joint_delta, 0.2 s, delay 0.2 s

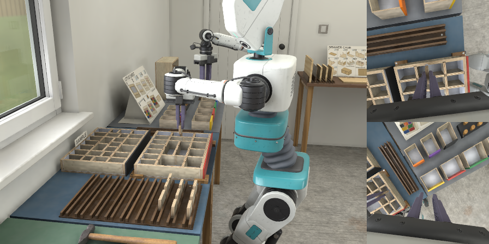R joints 120 72 -101 106 -76 104 62, 400 -379 239, 0 0 -100, -45 -89 0, 30. L joints 90 -9 -93 68 -89 87 -2, 440 -116 92, 0 0 -100, -98 -20 0, 9. Torso joints 327. Base. Camera -151 1438 666, 33 -89 -32, -94 -35 0

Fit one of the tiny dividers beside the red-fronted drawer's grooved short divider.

L496501497501497496500491 B500500500
